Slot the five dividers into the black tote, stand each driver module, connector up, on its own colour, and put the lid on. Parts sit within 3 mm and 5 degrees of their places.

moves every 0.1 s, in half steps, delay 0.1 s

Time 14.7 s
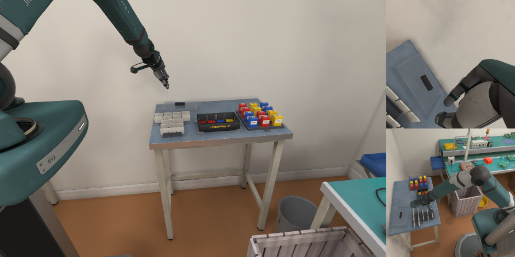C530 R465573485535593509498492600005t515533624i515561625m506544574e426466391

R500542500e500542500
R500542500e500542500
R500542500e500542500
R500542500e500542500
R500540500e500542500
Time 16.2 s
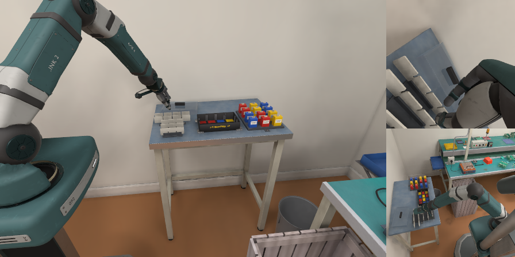C530 R465599485535593509498492600005t515533624i515561625m506544574e426492390

hold
R501524514498500501500
R500548527500502503500
R500564523
R499562508
R499550498
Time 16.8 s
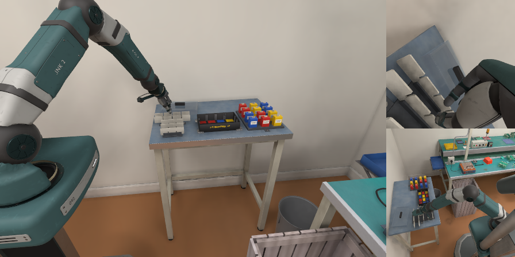C530 R465609489534594508499492600005t515533624i515561625m506544574e428500397

R499536498500500500500
R500518500
hold
hold
Rt500505500i500496500
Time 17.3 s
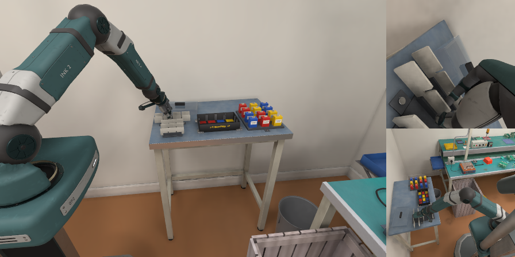C530 R465615489534594508499492600005t515533624i515561625m506544574e429503399

hold
Rt500505500
Rt500505500i500496500
Rt500504500i500496500
Rt500504500i500496500
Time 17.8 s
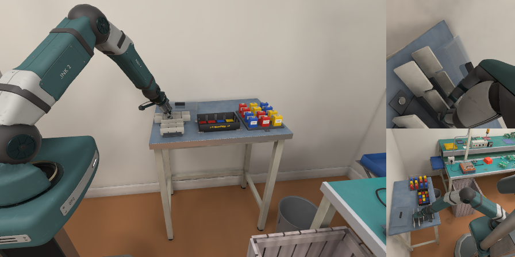C530 R465615489534594508499492600000t515539624i516556625m506544574e429503399

Rt500501500
Rt501504498i501496498m500500499
Rt501507497i501494497m500500497
R500496500i501495498
R500490500t500507498i501494498m500500497
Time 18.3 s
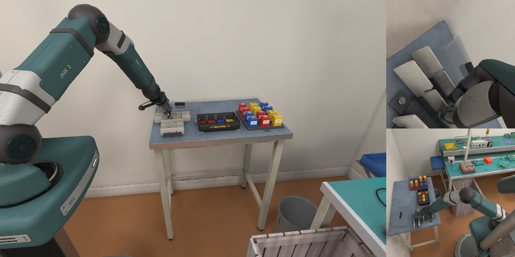C530 R465615489534594508499492600000t515541624i516555625m506544572e429503399

R500486500m500500497
R499482498m500500497
R499458498m500500497
R500436490
R501444454500500497500t501506498m500500497
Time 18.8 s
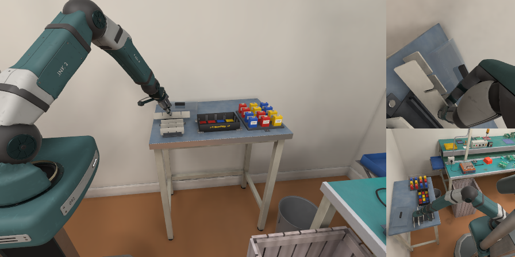C530 R465606488534594508498492600000t515541624i516555625m506544568e427497395

R502468423501500494500
R503488440501500494500
R502498476m500500498
hold
hold
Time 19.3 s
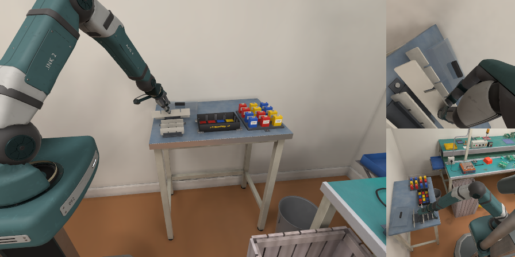C530 R465602477537592509498491600000t515541624i516555625m506544565e426490388

hold
hold
R502500499 B503500501
B513500500
B526500500
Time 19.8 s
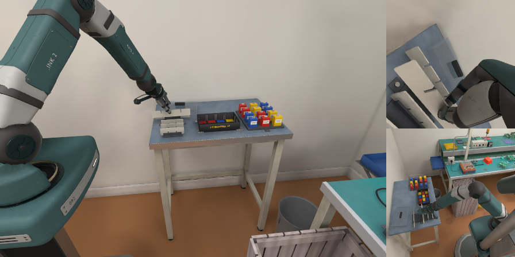C530 R467601477537592509498491600000t515541624i516555625m506544564e428490388

B540500499
B550500499
B557500499
B561500499
B562500499
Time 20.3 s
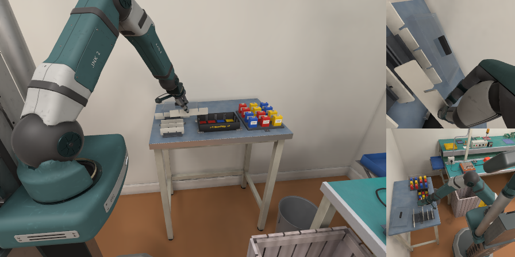C530 R494602478537592509498491600000t515541624i516555625m506544564e455490390

B559500499
B552500499
B543500499
B531500500
B517500500
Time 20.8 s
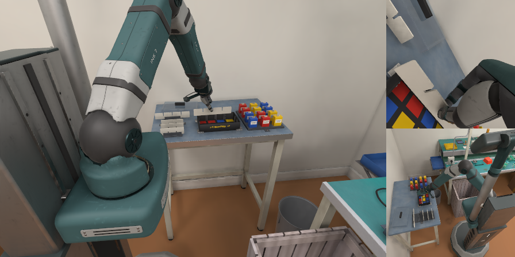C530 R522602480537593508499491600000t515541624i516555625m506544564e481490391

R497498500
hold
hold
hold
R508506501503500498500
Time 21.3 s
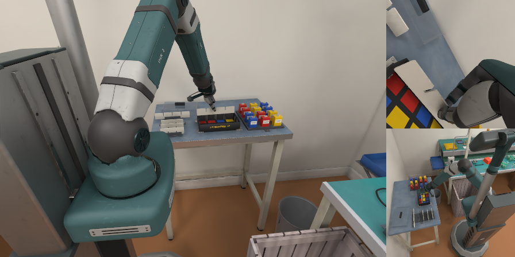C530 R522602480537593508499491600000t515541624i516555625m506544564e482490391

R514508505504500495500
R511508504
R504504502502500499500
R500510500
R499516498
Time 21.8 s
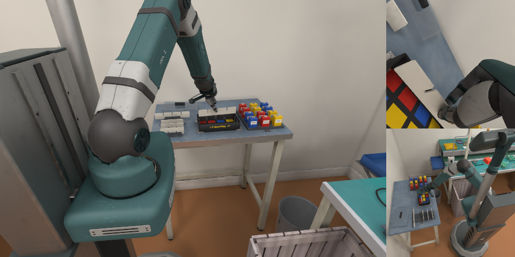C530 R523604480539592510498489599000t515541624i516555625m506544564e483492392

R500512500
hold
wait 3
R499500498
R499502498
R499506498
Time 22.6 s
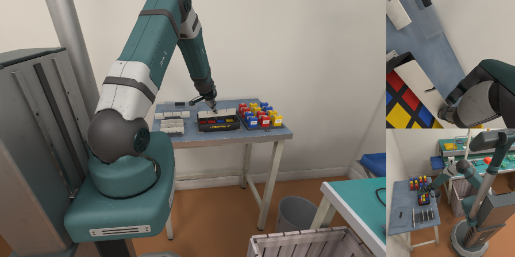C530 R523606480539592510498489599000t515541624i516555625m506544564e484493393

R500508500
R500510500
R500510500
R500512500
R500510500
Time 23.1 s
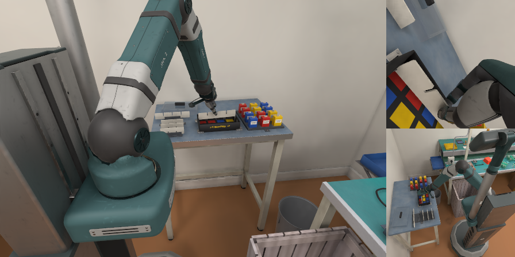C530 R523608480539592511498489599000t515541624i516555625m506544564e484494394

R500506500
hold
hold
R502510499
R502522499
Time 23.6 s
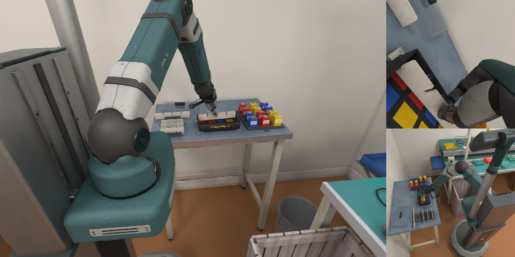C530 R523610480539592510498489599000t515541624i516555625m506544564e485495395

R502524499
R500522500
R500516500
R500512500
hold
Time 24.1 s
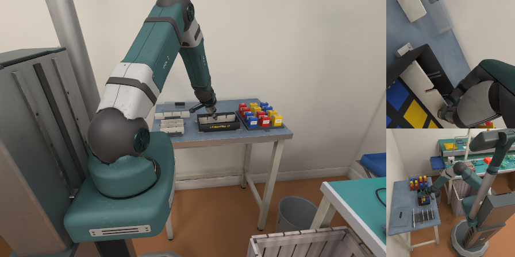C530 R523615480539592510498489599000t515541624i516555625m506544564e486498397

R500502500
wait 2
Rt501505499i501496499
Rt500502500i500498500
Rt500499500i500501500
Rt500497500i499503500
R502500499t500495499i499505499
Rt500492500i499506500m500499504
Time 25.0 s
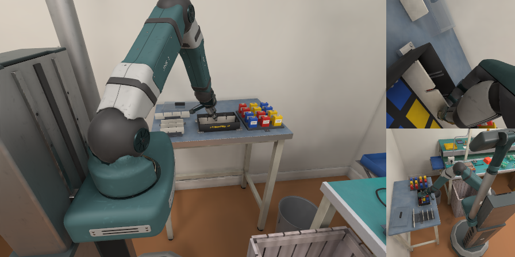C530 R523616480539592510498489599000t515539624i516557625m506544564e486498398

Rt500494500i499504500m500500504
Rm500500503
Rm500500502
R500498500m500500502
R501490502m500500502
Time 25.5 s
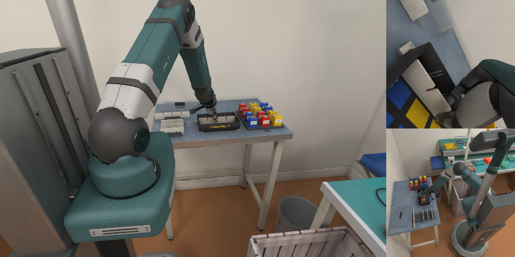C530 R524615480539591510498489599005t515533624i515562625m507543569e486498397

R505462514m500500502
R513438528m500500502
R528452554497500500500m500500502
R540484577m500500502
R545500591497500500500m500500502
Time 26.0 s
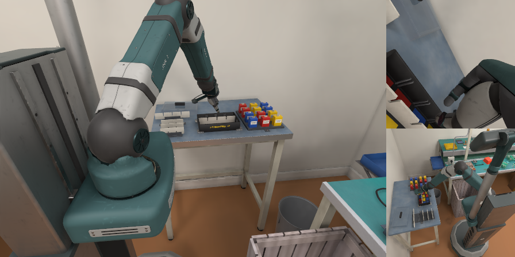C530 R529606491539592509498491600005t515532624i515562625m507543572e486500398

R542500586497500500500m500500502
R525498554
hold
hold
hold
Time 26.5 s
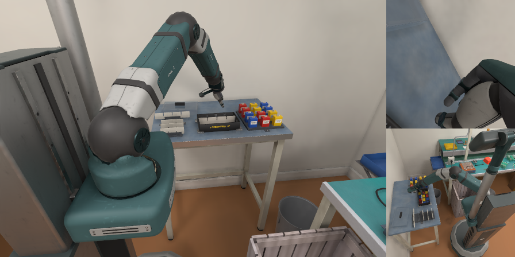C530 R535606503539592508498492600005t515532624i515562625m507543574e489509404

hold
R500500500 B494500500
B483500500
B470500500
B459500500
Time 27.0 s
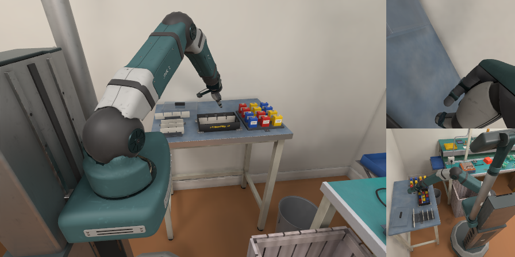C530 R528606503539592508498492600005t515532624i515562625m507543574e482509403

B450500500
B443500500
B438500500
B435500499
B435500499
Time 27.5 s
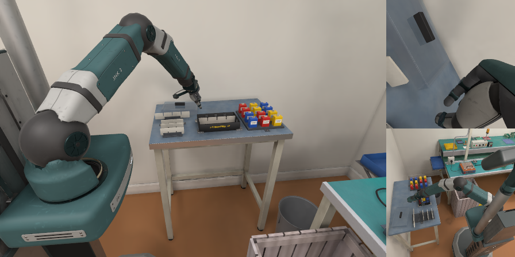C530 R494606501539592508498492600005t515532624i515562625m507543574e451509402

B437500500
B442500500
B450500500
B459500500
B470500500
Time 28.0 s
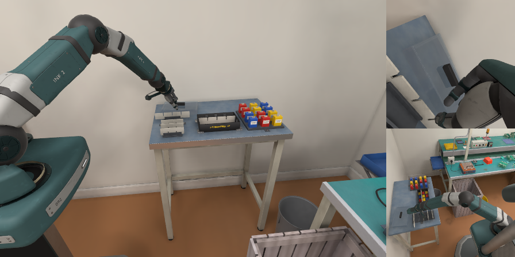C530 R469606500539592508498492600005t515532624i515562625m507543574e423509400

B482500500
hold
hold
hold
hold
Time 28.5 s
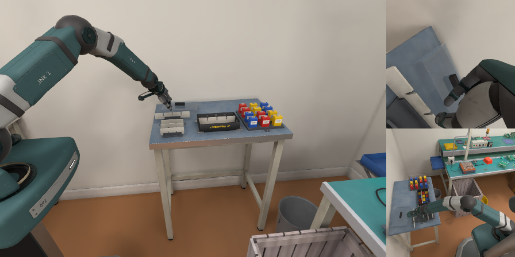C530 R464606500539592508498492600005t515532624i515562625m507543574e418509400

R497522500500500500500
R497546500
R497548500
R497532500
R499514498
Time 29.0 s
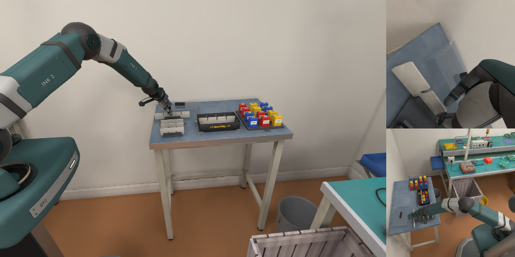C530 R464615500539592508498492600005t515532624i515562625m507543574e419514402

hold
hold
Rt500504500i500496500
hold
Rt500504500i501495500
Rt500504500i501495500
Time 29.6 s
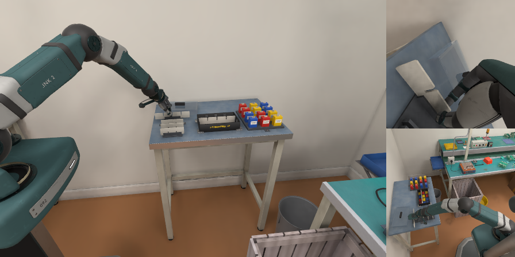C530 R464615500539592508498492600000t515536624i516559625m507543574e419514403

Rt500504500i501495500
Rt500504500i500495500
Rt500504500
Rt500502499i500497499
R500500500t500506498i501493497m500500497
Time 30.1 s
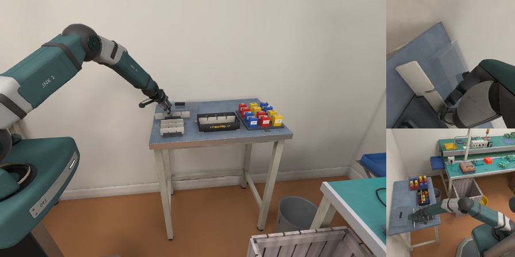C530 R464615500539592508498492600000t515539625i516554626m507543574e419514403

R500494500
R500488500t500507498i501492498m500500497
R500486500t501507498i501493498m500500497
R500482500m500500497
R500458500m500500497
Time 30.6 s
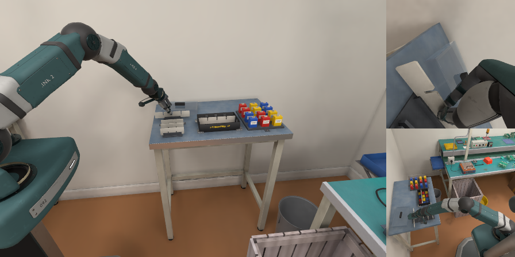C530 R464612500539592508498492600000t515539624i516553626m507543569e419512402

R498436491
R491444454m500500497
R482468416500502497500
R477488395
R476496391499502498500m500501499
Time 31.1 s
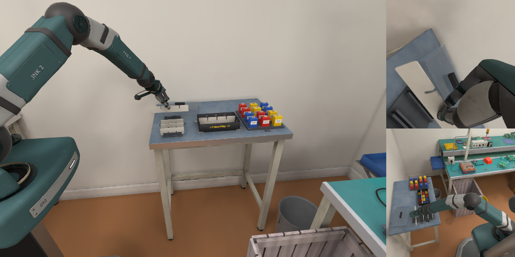C530 R460601485540591509499491600000t515539624i516553626m507543565e415496392

R476500388499502498500
R478502394499502498500
R487502432499502498500
R496502475
hold
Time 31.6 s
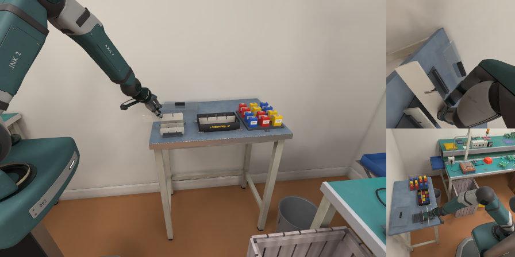C530 R456601465542590508500491600000t515539624i516553626m507544565e413486382

R503500500
hold
hold
B503500500
B511500500
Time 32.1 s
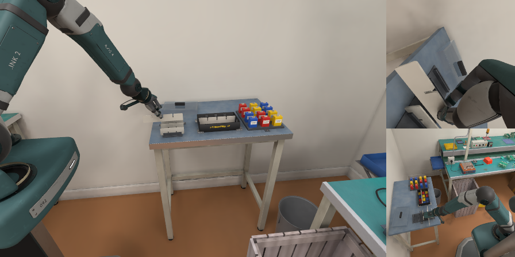C530 R456601465542591508500492600000t515539624i516553626m507544565e413486382

B524500501
B536500502
B547500502
B555500502
B561500503
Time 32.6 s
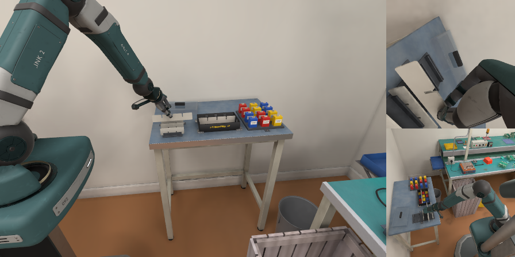C530 R476601466542590508499492600000t515539624i516553626m507544565e433486383

B564500503
B564500503
B562500503
B557500503
B550500502
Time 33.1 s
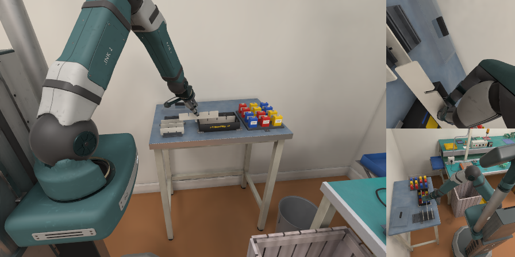C530 R505602469542591508499492600000t515539624i516553626m507544565e466486386

B540500502
B529500501
B516500500
hold
hold
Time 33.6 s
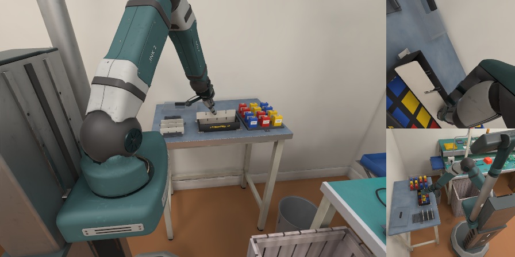C530 R521602470541591508498492600000t515539624i516553626m507544565e479486387

hold
hold
R514506505500500497500
R523510508502500496500
R519508506
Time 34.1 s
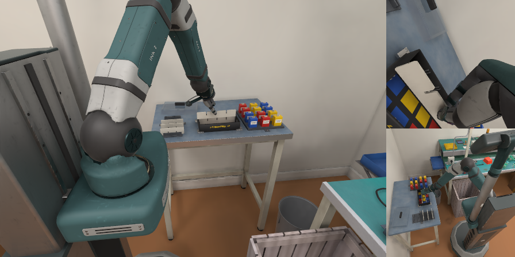C530 R522602471543590509498491600000t515539624i516553626m507544565e480488388

R508504501
R502508499
R499516498
R500512500500500500500
R500504500
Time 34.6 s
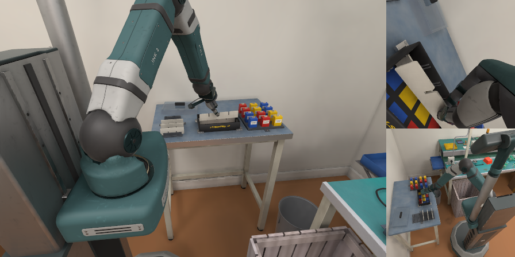C530 R524605471543590509498491600000t515539624i516553626m507544565e481489389

hold
hold
R497500500
R496502498
R497506500
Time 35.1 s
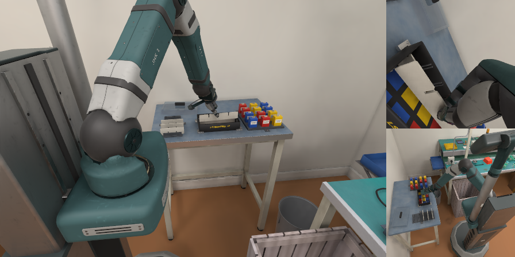C530 R523606471543590509498491600000t515539624i516553626m507544565e481489389

R500512500
R500516500
R500516500
hold
R499502498
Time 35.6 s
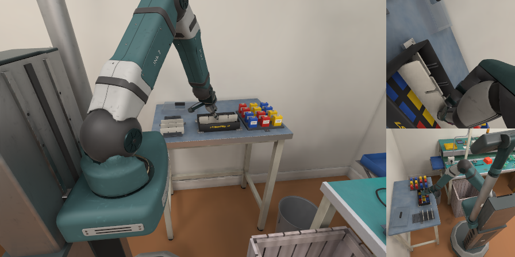C530 R524609471543590509498491600000t515539624i516553626m507544565e482491391

R499500498
hold
R500502500
R500510500
R500520500502500499500
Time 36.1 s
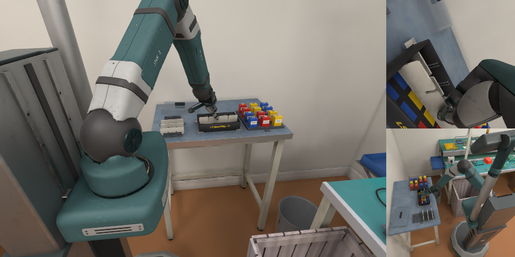C530 R524610471543590509498491600000t515539624i516553626m507544565e482492392

R500524500
R500522500
R500516500
R502512499
hold
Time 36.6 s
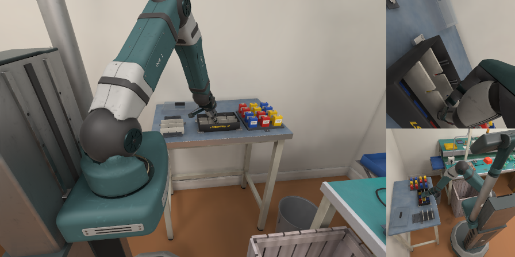C530 R524615471544589510498490600000t515539624i516553626m507544565e483495394

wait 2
Rt501505498i501495498
Rt500502499i500498499
Rt500499500i500501500
Rt500497500i500503500
Rt500495500i499505500
Rt500492500i499508500m500499503
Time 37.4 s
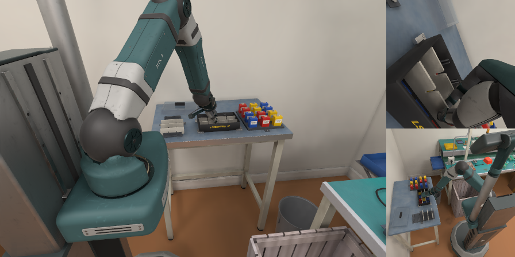C530 R524615471544589510498490600000t515537624i516556626m507544565e484495394

Rt500495500i499506500m500498504
Rt500498500m500498505
Rm500498504
R497496500m500500502
R494490499t500501500i500499500m499500502
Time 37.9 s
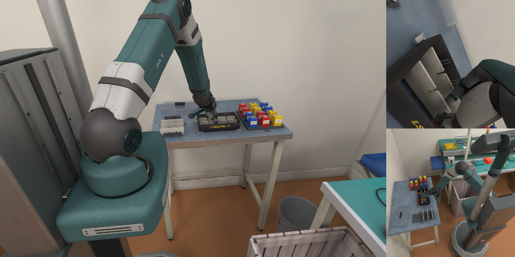C530 R524615471544589510498490599005t515532624i515562626m507542571e483495394

R482462496500500503500
R464438492500500507500m500500502
R433452488502502513500m500501502
R407482482503502518500
R396498481503502520500
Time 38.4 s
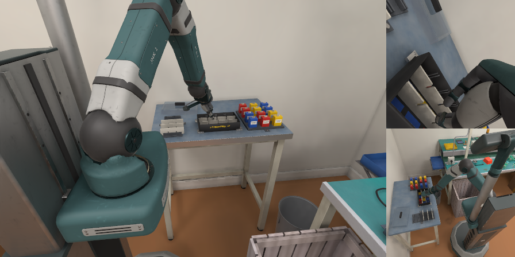C530 R513606469537592511499489599004t515533624i515561626m506542573e476486388

R393498480503502520500m500501501
R393498480503500520500
R391498481501500522500
R390500483501500522500
R390500483500498520500
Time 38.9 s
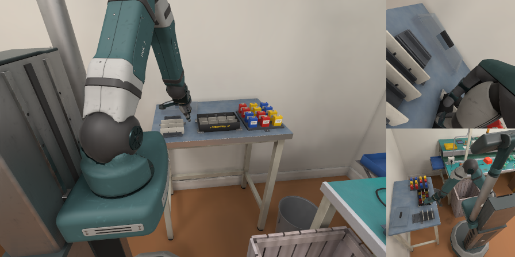C530 R481605463518598513503486599004t515533624i515561626m506543574e465481385

R388500481498498521500
R388498481498498521500
R388498481497496520500
R388500481496496521500
R387500482496496521500
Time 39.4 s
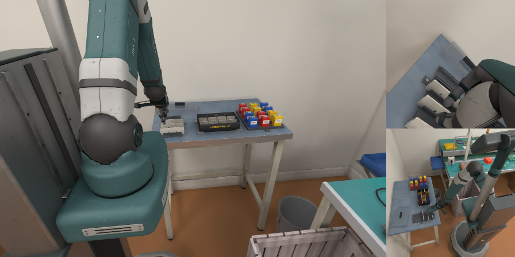C530 R455605458501599512502488599004t515533624i515561626m506543574e455478382

R394500482494496519500
R432500489
hold
R493500500
hold
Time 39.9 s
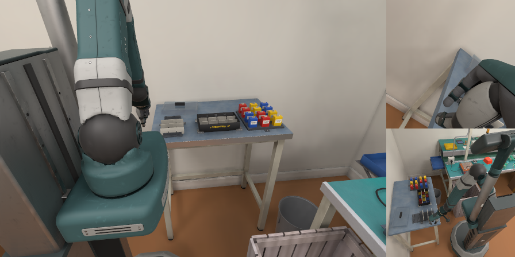C530 R438605455491599509501491600004t515533624i515561626m506543574e450478381

hold
R497500500500500500500
hold
hold
hold
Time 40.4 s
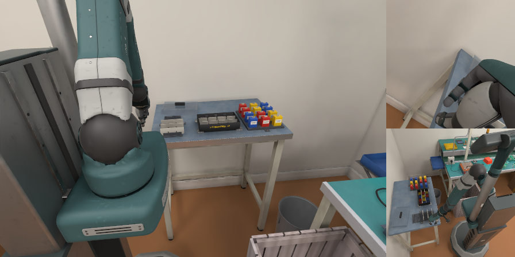C530 R437605455491599509501491600004t515533624i515561626m506543574e450478381

B504500499
B517500494
B532500487
B544499482
B547499480
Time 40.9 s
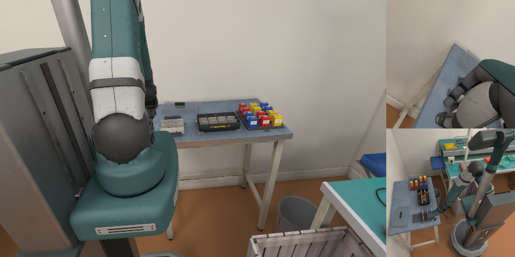C530 R457605456491599509506491599004t515533624i515561626m506543574e463478381

B541499484
B528500490
B513500496
hold
hold
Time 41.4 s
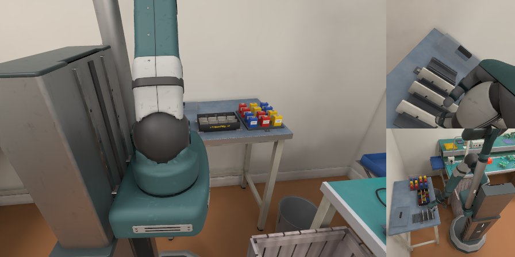C530 R470605456491599509508491599004t515533624i515561626m506543574e477478381

hold
hold
hold
R500504500
R499526498
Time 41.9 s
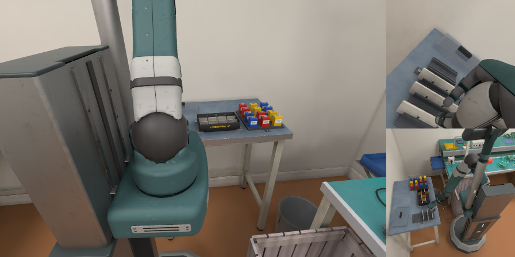C530 R470606456491599509508491599004t515533624i515561626m506543574e477478381

R499546498
R499546498
R500534500
R500518500
hold
